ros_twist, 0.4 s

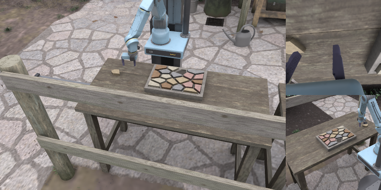R 486 -85 83, 0 0 -100, -16 99 0, 72. Base. Camera 1856 490 1184, -68 -26 -69, -31 95 -6

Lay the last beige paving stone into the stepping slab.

twist: {linear: {x: 0.031, y: -0.227, z: -0.064}, angular: {x: 0.01, y: 0.01, z: 0.63}}
gripper: {position: 0.072}
cmd_vel: {linear: {x: 0.000, y: 0.000}, angular: {z: 0.000}}
